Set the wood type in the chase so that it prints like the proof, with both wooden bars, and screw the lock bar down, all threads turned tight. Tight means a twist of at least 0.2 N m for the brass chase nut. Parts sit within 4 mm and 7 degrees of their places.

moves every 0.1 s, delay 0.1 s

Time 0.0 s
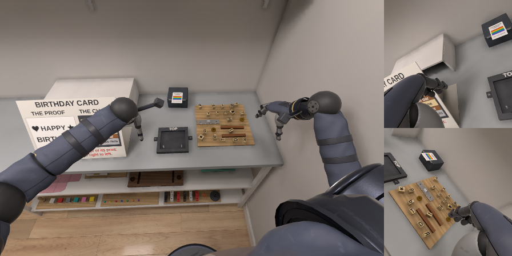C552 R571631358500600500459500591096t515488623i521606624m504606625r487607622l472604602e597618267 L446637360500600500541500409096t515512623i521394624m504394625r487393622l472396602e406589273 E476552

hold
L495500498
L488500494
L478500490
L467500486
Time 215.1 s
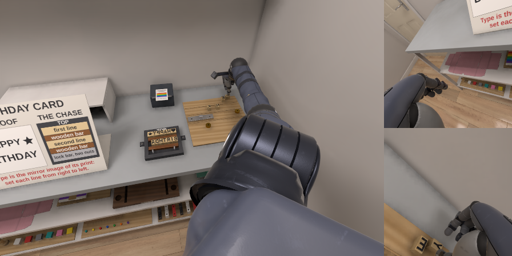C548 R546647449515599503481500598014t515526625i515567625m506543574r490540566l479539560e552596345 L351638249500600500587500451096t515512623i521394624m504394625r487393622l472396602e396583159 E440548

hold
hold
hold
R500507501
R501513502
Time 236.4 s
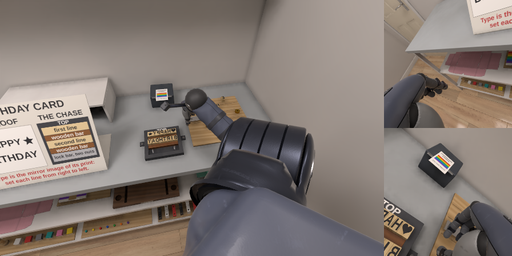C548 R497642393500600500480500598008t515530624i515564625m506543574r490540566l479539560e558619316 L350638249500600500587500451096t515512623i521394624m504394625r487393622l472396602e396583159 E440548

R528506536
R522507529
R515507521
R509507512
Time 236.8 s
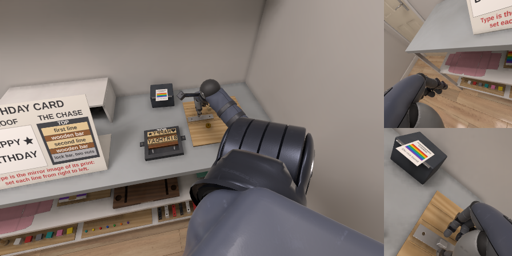C548 R507645406500600500480500598010t515529625i515564625m506544574r490540566l479539560e559616320 L350638249500600500587500451096t515512623i521394624m504394625r487393622l472396602e396583159 E440548

R505507506
R502505502
hold
R500500500
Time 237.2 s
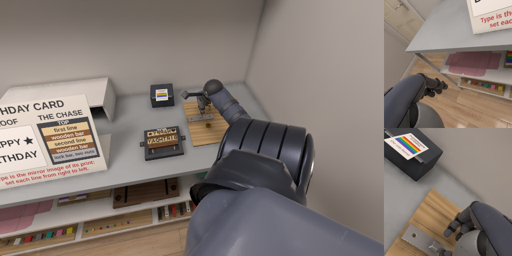C548 R510648410500600500481500598010t515529625i515564625m506544574r490540566l479539560e559616321 L351638249500600500587500451096t515512623i521394624m504394625r487393622l472396602e396583159 E440548

hold
R500501500
R500507500
R500513500
R500513500
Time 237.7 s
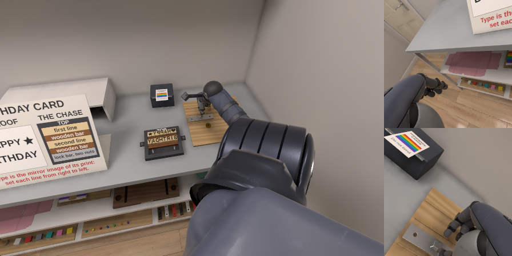C548 R510651410500600500481500598010t515529625i515564625m506544574r490540566l479539560e559616320 L351638249500600500587500451096t515512623i521394624m504394625r487393622l472396602e396583160 E440548

R500511500500499500500
R500509500
R500507500
R500503500
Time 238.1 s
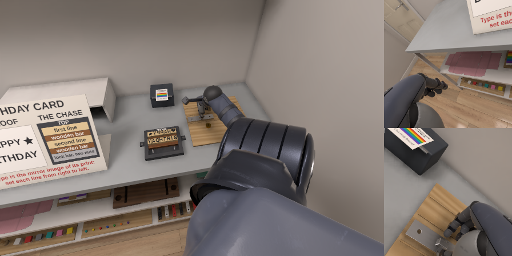C548 R510655410500600500480500598010t515529625i515564625m506544574r490540566l479539560e558617319 L351638249500600500587500451096t515512623i521394624m504394625r487393622l472396602e396583159 E440548

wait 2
Rt500506500i500495500
hold
Rt500506500i500495500
Rt500500499i501495500
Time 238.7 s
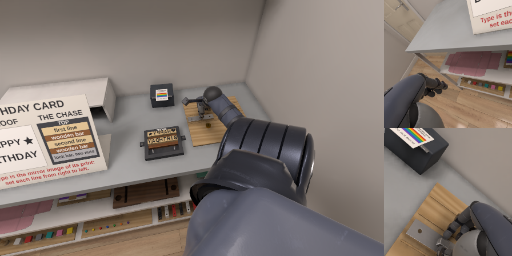C548 R510655410500600500480500598003t515534625i516560625m506544574r490540566l479539560e558617319 L351638249500600500587500451096t515512623i521394624m504394625r487393622l472396602e396583159 E440548

Ri501495500
Rt500505499i500497499
Rt501511497i501494497m500500498r500500498l500500498
Rt501515496i501491496m500500497r500500497l501500497
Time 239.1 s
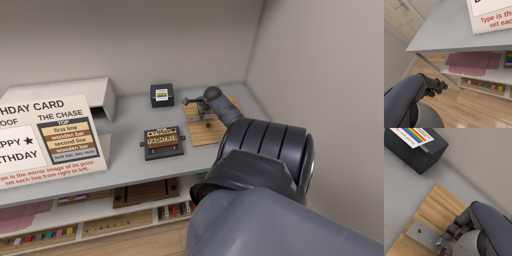C548 R510655410500600500480500598002t515534624i516557626m506544574r490540566l479539560e558617319 L351638249500600500587500451096t515512623i521394624m504394625r487393622l472396602e396583159 E440548

Ri502490496m500500497r500500497
Rt501511497i502489496m500500497r500500497l501501497
Rm500500497r500500497
Rm500500497r500500497l500500498
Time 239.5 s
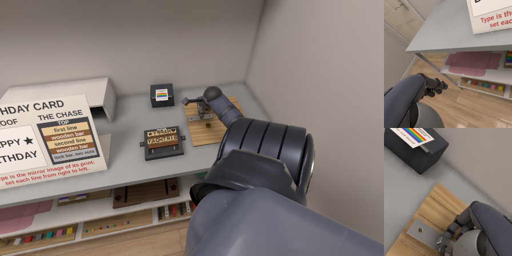C548 R510655410500600500480500598000t515536624i516558625m507544570r490540562l479540556e558617319 L351638249500600500587500451096t515512623i521394624m504394625r487393622l472396602e396583159 E440548

Rm500500497r500500497l500500498
R500496500
R500490500m500500497r500501497l500501498
R498482497
